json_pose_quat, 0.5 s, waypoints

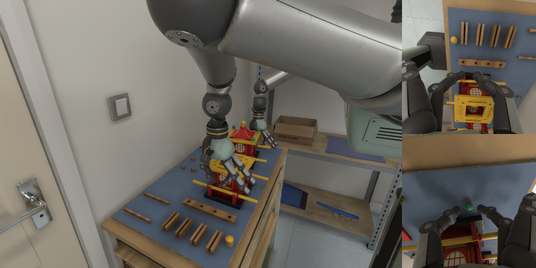R 469 -377 41, -5 17 -98, -100 0 5, 31, tips 0 -25 145, 23 100 132, 0 23 147, -23 98 133. L 420 207 188, 0 0 -100, 100 0 0, 14, tips 0 17 145, 23 -99 132, 0 -14 146, -23 -101 131. Base. Camera 188 670 556, 48 -79 -39, -86 -51 -5
{"right": {"position": [0.469, -0.377, 0.041], "rotation": [0.043, -0.704, 0.705, 0.077], "gripper": 0.031, "thumb": [0.000, -0.025, 0.145], "index": [0.023, 0.100, 0.132], "middle": [0.000, 0.023, 0.147], "ring": [-0.023, 0.098, 0.133]}, "left": {"position": [0.420, 0.207, 0.188], "rotation": [0.001, -0.707, -0.707, -0.001], "gripper": 0.014, "thumb": [0.000, 0.017, 0.145], "index": [0.023, -0.099, 0.132], "middle": [0.000, -0.014, 0.146], "ring": [-0.023, -0.101, 0.131]}, "base": [0.000, 0.000, 0.000]}

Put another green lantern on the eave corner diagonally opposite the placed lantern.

{"right": {"position": [0.469, -0.377, 0.033], "rotation": [0.044, -0.704, 0.705, 0.075], "gripper": 0.013, "thumb": [0.000, -0.016, 0.145], "index": [0.023, 0.103, 0.129], "middle": [0.000, 0.014, 0.147], "ring": [-0.023, 0.103, 0.129]}, "left": {"position": [0.419, 0.207, 0.188], "thumb": [0.000, 0.017, 0.144], "index": [0.023, -0.102, 0.129], "middle": [0.000, -0.015, 0.146], "ring": [-0.023, -0.103, 0.129]}}
